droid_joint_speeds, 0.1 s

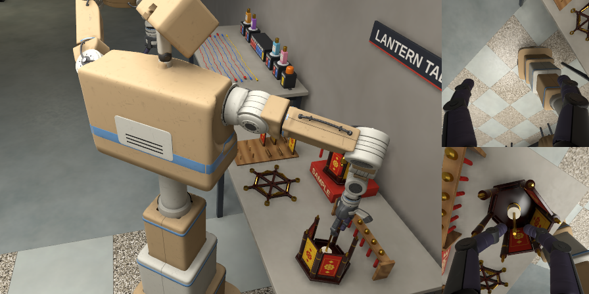R joints 23 87 -72 91 -42 -3 -62, 172 -582 224, -2 0 -100, -90 43 2, 25, tips 0 -21 146, 0 20 146. L joints 132 38 -112 112 -83 32 -111, 352 280 572, 0 0 -100, 0 -100 0, 126, tips 0 75 146, 0 -74 147. Torso joints 761. Base. Camera -756 -540 1231, 71 33 -62, 44 -90 2

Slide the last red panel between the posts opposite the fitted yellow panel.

[0.17, -0.17, 0.19, -0.19, -0.36, 0.00, 0.68, 0.80, 0.000, 0.000, 0.000, 0.000, 0.000, 0.000, 0.00, 0.00, 0.00, 0.00, 0.00, 0.00, 0.00, 0.00, 0.000, 0.000, 0.000, 0.000, 0.000, 0.000, 0.000, 0.000, 0.000, 0.00]
